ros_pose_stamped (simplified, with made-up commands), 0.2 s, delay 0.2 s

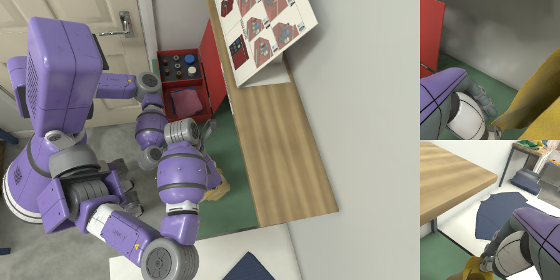R 425 -276 342, 29 -1 -96, -4 -100 0, 0, tips 17 40 125, 21 52 126, 3 48 126, -13 47 121. L 433 -197 171, 37 -60 -71, -85 -53 0, 14, tips 15 -31 125, 21 -61 126, 4 -61 125, -13 -58 122. Base. Camera 259 -389 1113, 24 28 -93, 89 -43 11
right_pose: {position: {x: 0.4245, y: -0.2763, z: 0.3419}, orientation: {x: 0.989, y: -0.017, z: 0.147, w: 0.002}}
right_gripper: {position: 0.0000}
right_thumb: {thumb_x: 0.0173, thumb_y: 0.0404, thumb_z: 0.1251}
right_index: {index_x: 0.0208, index_y: 0.0524, index_z: 0.1260}
right_middle: {middle_x: 0.0034, middle_y: 0.0482, middle_z: 0.1261}
right_ring: {ring_x: -0.0126, ring_y: 0.0469, ring_z: 0.1212}
left_pose: {position: {x: 0.4327, y: -0.1968, z: 0.1714}, orientation: {x: 0.807, y: -0.449, z: 0.333, w: 0.188}}
left_gripper: {position: 0.0144}
left_thumb: {thumb_x: 0.0153, thumb_y: -0.0312, thumb_z: 0.1245}
left_index: {index_x: 0.0207, index_y: -0.0606, index_z: 0.1256}
left_middle: {middle_x: 0.0041, middle_y: -0.0606, middle_z: 0.1252}
left_ring: {ring_x: -0.0127, ring_y: -0.0578, ring_z: 0.1220}
base: {forward: 0.0000, left: 0.0000, turn_left: 0.000}

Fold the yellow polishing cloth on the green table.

right_pose: {position: {x: 0.4245, y: -0.2765, z: 0.3420}, orientation: {x: 0.989, y: -0.018, z: 0.147, w: 0.002}}
right_gripper: {position: 0.0001}
right_thumb: {thumb_x: 0.0208, thumb_y: 0.0821, thumb_z: 0.1008}
right_index: {index_x: 0.0189, index_y: 0.0263, index_z: 0.1130}
right_middle: {middle_x: 0.0058, middle_y: 0.0347, middle_z: 0.1176}
right_ring: {ring_x: -0.0126, ring_y: 0.0468, ring_z: 0.1211}
left_pose: {position: {x: 0.4297, y: -0.2003, z: 0.1713}, orientation: {x: 0.807, y: -0.449, z: 0.333, w: 0.188}}
left_gripper: {position: 0.0000}
left_thumb: {thumb_x: 0.0149, thumb_y: -0.0396, thumb_z: 0.1245}
left_index: {index_x: 0.0207, index_y: -0.0509, index_z: 0.1257}
left_middle: {middle_x: 0.0041, middle_y: -0.0524, middle_z: 0.1253}
left_ring: {ring_x: -0.0128, ring_y: -0.0480, ring_z: 0.1211}
base: {forward: 0.0000, left: -0.0002, turn_left: 0.000}
